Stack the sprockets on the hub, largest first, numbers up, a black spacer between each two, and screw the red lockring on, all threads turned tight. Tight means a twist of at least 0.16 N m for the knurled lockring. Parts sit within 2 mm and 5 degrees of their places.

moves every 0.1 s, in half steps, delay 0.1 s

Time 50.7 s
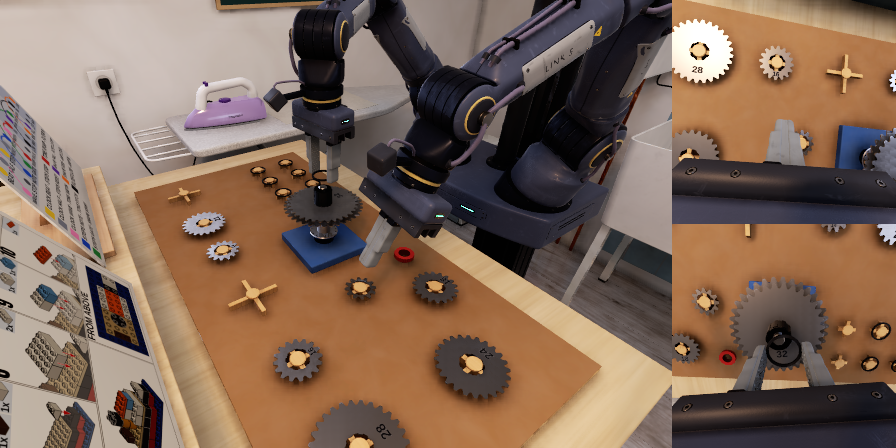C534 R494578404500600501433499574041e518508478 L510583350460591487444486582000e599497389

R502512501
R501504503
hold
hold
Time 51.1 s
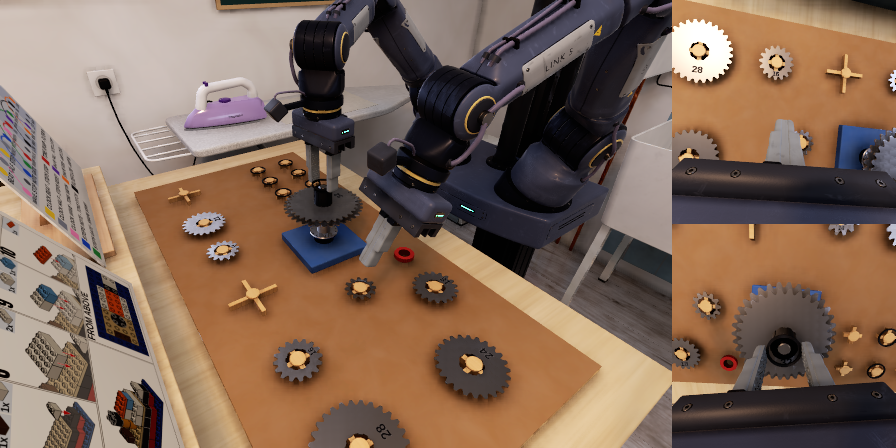C534 R494581403499600500433500574041e517509477 L510583350460591487444486582000e599497389

R501500503
R501504503
R501508503
R501508503
R501506503
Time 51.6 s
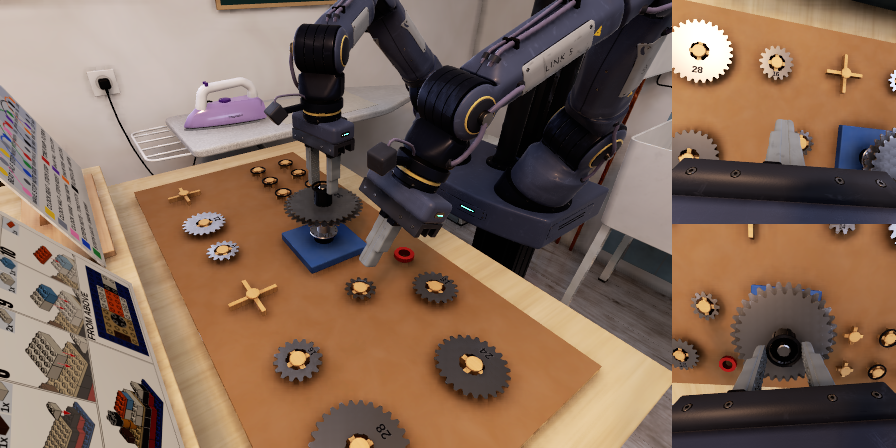C534 R494582403500600500433500574041e517510477 L510583350460591487444486582000e599497389

R501506503
R501506503
R501508503
R501508503
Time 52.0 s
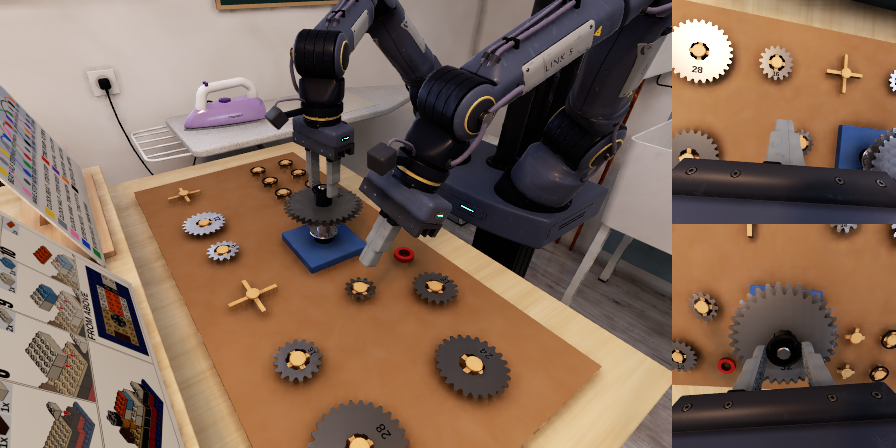C534 R494584403499600500433500574041e517510477 L510583350460591487444486582000e599497389

R501508503
R501508503
R501508503
R501508503
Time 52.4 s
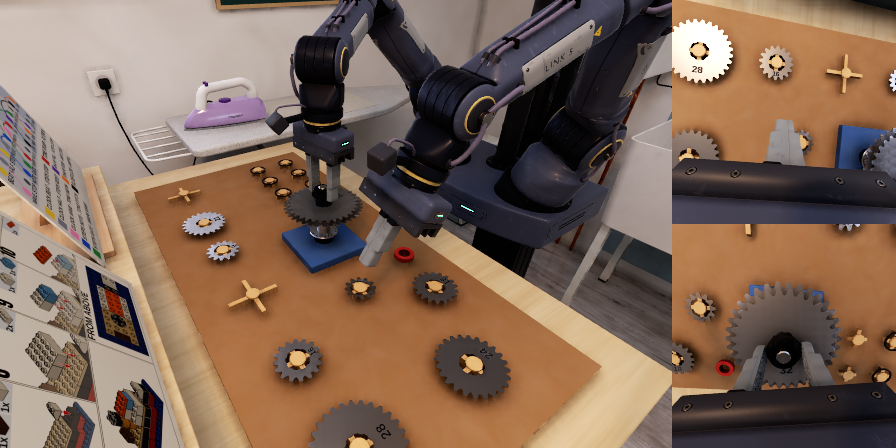C534 R494586403499600500433500574041e517510477 L510583350460591487444486582000e599497389

R501508503
R501508503
R501508503
R501508503
